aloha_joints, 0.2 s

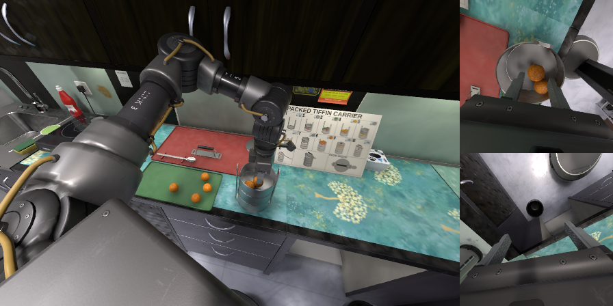R joints -4 132 -6 119 -58 31 128, 355 -523 327, 0 0 -100, 0 100 0, 110. L joints 106 21 -112 107 -70 10 -70, 498 160 178, 0 0 -100, -90 -43 0, 47. Torso joints 798. Base. Head 33 44. Camera 119 44 658, 61 39 -69, 54 -84 0
[1.859, 0.375, -1.960, 1.875, -1.225, 0.174, -1.220, 0.43, -0.078, 2.310, -0.099, 2.084, -1.005, 0.536, 2.235, 1.00, 0.798, 0.000, 0.000, 0.000, 0.570, 0.768]

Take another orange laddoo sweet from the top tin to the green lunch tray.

[1.835, 0.374, -1.968, 1.870, -1.214, 0.148, -1.225, 0.43, -0.078, 2.310, -0.099, 2.084, -1.005, 0.536, 2.236, 1.00, 0.798, 0.000, 0.000, 0.000, 0.570, 0.768]
